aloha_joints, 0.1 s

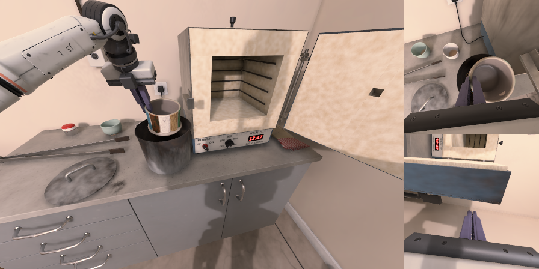R joints 103 102 -39 51 -73 84 -134, 306 -779 434, 98 -2 -17, 17 -2 98, 3. L joints 106 9 -74 51 -102 93 33, 663 71 259, 41 -8 -91, -15 -99 2, 8. Torso joints 360. Head -13 33. Camera 158 -20 450, 82 -19 -54, -23 -97 0
[1.844, 0.153, -1.295, 0.883, -1.783, 1.615, 0.574, 0.06, 1.798, 1.772, -0.673, 0.897, -1.275, 1.471, -2.337, 0.02, 0.360, -0.228, 0.575]

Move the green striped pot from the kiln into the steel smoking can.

[1.786, 0.153, -1.295, 0.856, -1.768, 1.590, 0.596, 0.00, 1.798, 1.774, -0.673, 0.898, -1.274, 1.471, -2.337, 0.05, 0.361, -0.228, 0.576]
